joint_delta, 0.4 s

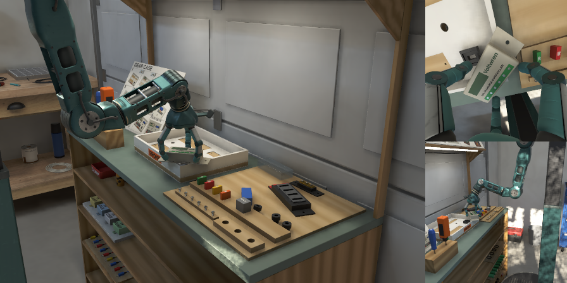R joints 0 4 106 26 -78 139, 449 47 928, 1 0 -100, -74 -67 -1, 93, tips 0 -57 153, 47 27 152, -46 27 153. Torso joints 810. Base. Camera -194 -1018 1389, 55 77 -32, 81 -58 -1

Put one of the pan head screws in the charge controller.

R500507532497465517479t500514500i490494500m510494500 B500500500
